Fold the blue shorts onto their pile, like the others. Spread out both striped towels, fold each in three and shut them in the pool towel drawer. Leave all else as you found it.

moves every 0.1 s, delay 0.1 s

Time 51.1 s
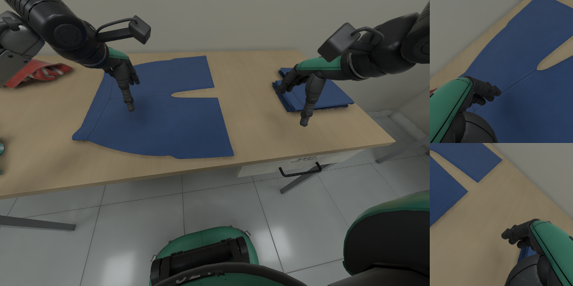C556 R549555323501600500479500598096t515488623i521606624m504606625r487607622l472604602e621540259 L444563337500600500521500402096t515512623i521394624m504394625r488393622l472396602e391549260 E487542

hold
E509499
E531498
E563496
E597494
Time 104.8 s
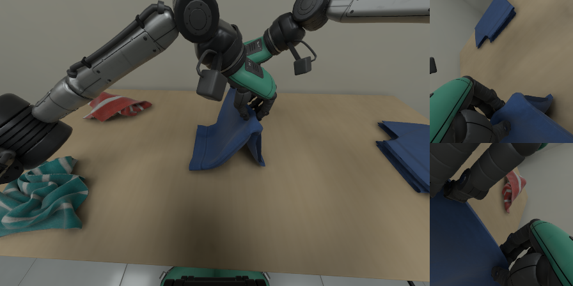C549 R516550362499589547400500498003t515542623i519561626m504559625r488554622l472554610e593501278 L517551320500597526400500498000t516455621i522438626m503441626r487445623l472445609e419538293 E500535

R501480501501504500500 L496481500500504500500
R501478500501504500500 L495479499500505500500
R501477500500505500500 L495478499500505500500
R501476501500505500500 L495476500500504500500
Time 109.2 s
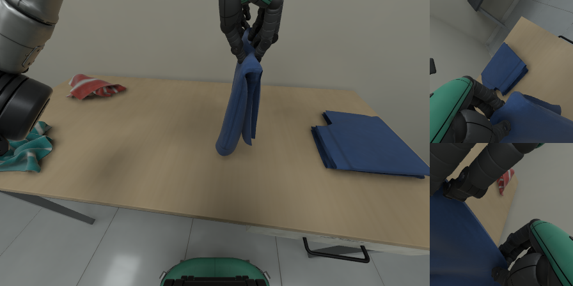C549 R519519362509588546402500520003t515542623i520561626m504559625r488553622l472554610e589489272 L510520321506597525402500520000t517455621i522438626m503441626r487445623l472445609e423523295 E500535

B493440515
B492439516
B492438516
B492438516
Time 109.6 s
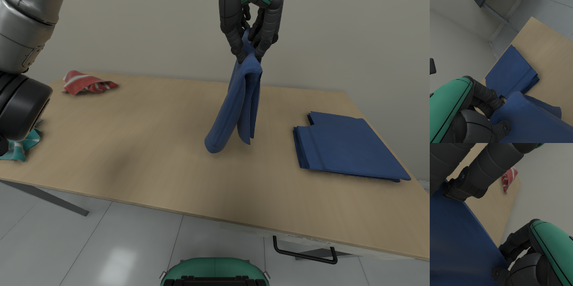C549 R519520362509589546402500520003t515542623i520561626m504559625r488553622l472554610e589489272 L510520321505597525402500520000t516455621i522438626m503441626r487445623l472445609e422523295 E500535

B492438516
B492439516
B492441515
B492444514
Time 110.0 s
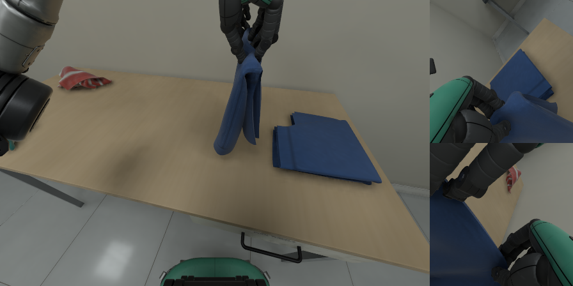C549 R519520362509588546402500520003t515542623i520561626m504559625r488553622l472554610e591489272 L510520321505597525402500520000t516455621i522438626m503441626r487445623l472445609e425523294 E500535

B493447514
B494450513
Rm500488495 B494454512
B494459510
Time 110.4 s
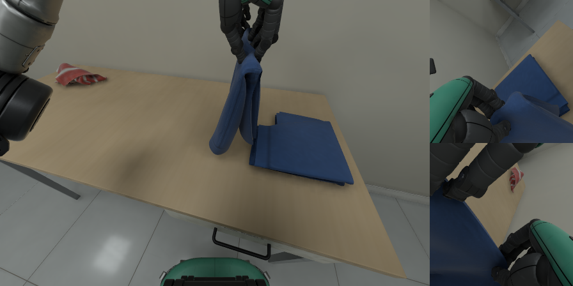C549 R519519362509588546402500520003t515542623i520561626m504559625r488553622l472554610e591489273 L510520321505597525402500520000t516455622i522438626m503441626r487445623l472445609e424523294 E500535

B495464509
Rr500499499 B496469508
Ll500501500 B497475507
B497482505
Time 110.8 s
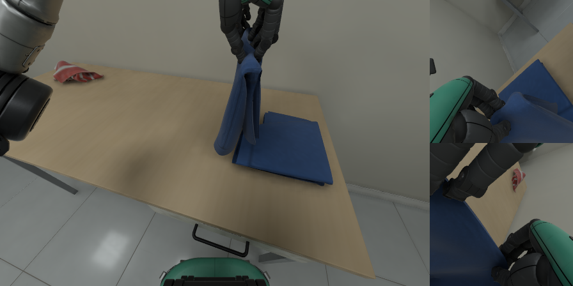C549 R519519362509588546402500520003t515542623i519561626m503558625r488553622l472554610e589489273 L510520321505597525402500520000t516455622i522438626m503441626r487445623l472445609e422523295 E500535

B498488503
B499494501
hold
hold
